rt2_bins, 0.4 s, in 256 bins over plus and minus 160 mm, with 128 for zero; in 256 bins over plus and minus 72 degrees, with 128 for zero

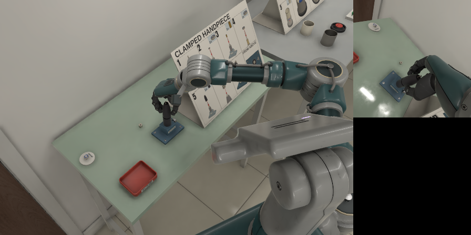R 582 -32 116, -1 0 -100, 79 61 -1, 28, tips 14 25 124, 24 66 125, 7 70 125, -10 43 56, -22 42 51. Base. Camera -31 193 864, 59 -25 -77, -42 -91 -3

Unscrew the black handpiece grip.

0 127 130 128 128 128 52 175 128 128 128 128 128 128 128 128 128 128 128 128 128 128 128 128 128 128
